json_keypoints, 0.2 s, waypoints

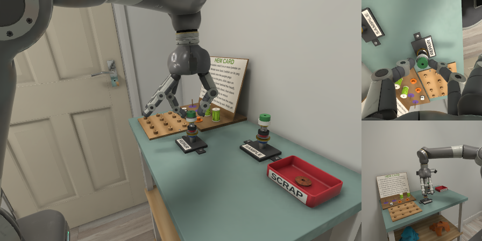R 549 119 115, 0 0 -100, -90 44 0, 30, tips 0 -28 176, 30 125 157, 0 26 178, -30 125 157. Base. Camera 293 -341 300, 40 84 -38, 89 -46 -8
{"arm": {"points": [548.6, 119.4, 234.6, 571.5, 108.3, 114.6, 526.3, 130.7, 114.6], "thumb": [0.0, -28.2, 175.9], "index": [30.3, 124.6, 157.1], "middle": [0.0, 25.5, 178.4], "ring": [-30.3, 124.9, 156.8]}, "base": [0.0, 0.0, 0.000]}

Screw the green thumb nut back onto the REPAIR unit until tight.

{"arm": {"points": [548.7, 121.9, 234.7, 571.3, 110.4, 114.8, 526.1, 132.5, 114.7], "thumb": [0.0, -27.5, 175.7], "index": [30.3, 124.0, 157.4], "middle": [0.0, 25.0, 178.3], "ring": [-30.3, 124.6, 156.9]}}
